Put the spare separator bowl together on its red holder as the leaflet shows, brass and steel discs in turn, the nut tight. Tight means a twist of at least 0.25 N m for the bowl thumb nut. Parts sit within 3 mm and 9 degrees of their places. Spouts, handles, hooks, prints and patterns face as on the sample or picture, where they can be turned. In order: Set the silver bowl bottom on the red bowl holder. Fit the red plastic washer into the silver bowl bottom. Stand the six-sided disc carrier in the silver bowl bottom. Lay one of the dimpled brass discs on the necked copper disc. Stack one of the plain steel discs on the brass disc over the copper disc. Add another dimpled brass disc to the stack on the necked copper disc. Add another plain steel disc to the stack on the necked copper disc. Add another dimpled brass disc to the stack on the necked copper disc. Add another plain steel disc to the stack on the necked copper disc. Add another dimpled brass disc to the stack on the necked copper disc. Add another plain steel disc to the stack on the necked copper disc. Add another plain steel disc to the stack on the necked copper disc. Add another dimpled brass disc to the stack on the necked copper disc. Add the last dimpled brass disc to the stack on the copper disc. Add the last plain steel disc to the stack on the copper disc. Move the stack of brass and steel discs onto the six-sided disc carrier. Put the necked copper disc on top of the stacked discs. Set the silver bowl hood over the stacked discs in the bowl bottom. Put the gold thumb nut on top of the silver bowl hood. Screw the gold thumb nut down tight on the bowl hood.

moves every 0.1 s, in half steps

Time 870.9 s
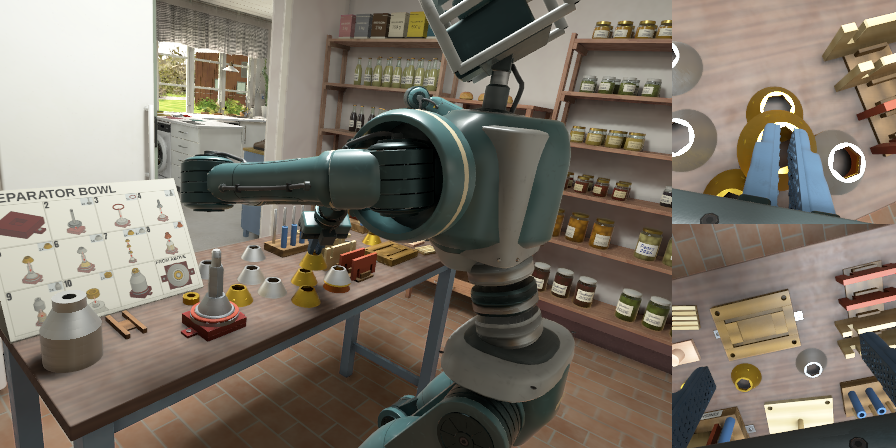C517 R556554554500600500434500425110e627522551 L496596502481582554594500533009e453542420

L510500502
L522500508
L538500515
L551502520
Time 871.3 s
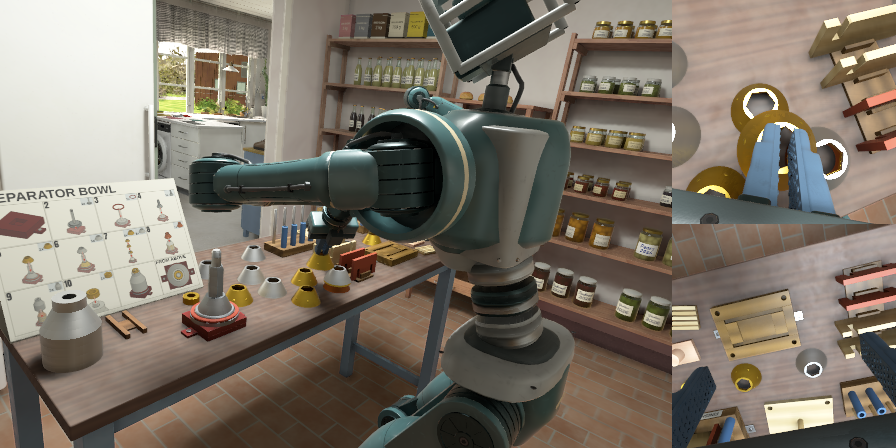C517 R556554554500600500434500425110e627522551 L502596504481582554594500533009e455543424

L556504521
L555506519
L540516513
L523528509e515514518
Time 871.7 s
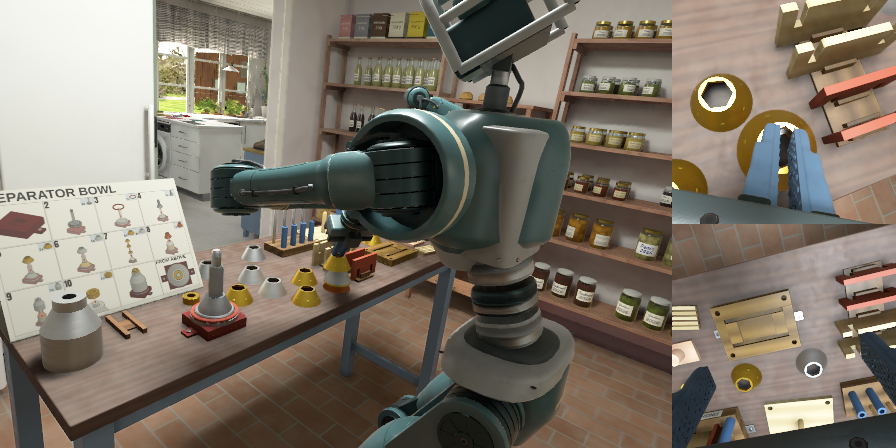C517 R556554554500600500434500425110e627522551 L512599507481582554594500533009e462547433

L510534502e508512506
L503530500
L500524500
L500518500
